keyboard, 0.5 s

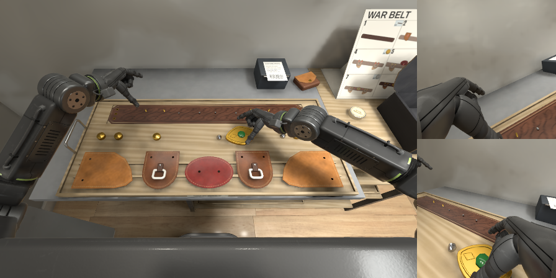R 116 498 350, -61 79 -11, -18 0 98, 61, tips 13 -11 103, 13 89 104, 5 37 62, -8 33 55, -17 32 50. L -217 399 428, 45 85 26, -2 30 -95, 61, tips 13 11 103, 13 -89 104, 5 -37 62, -8 -34 55, -18 -33 50. Base. Head 0 58. Camera 553, 0 85 53, 100 0 0

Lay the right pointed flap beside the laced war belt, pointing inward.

R> d1 f26 x1 L> x1
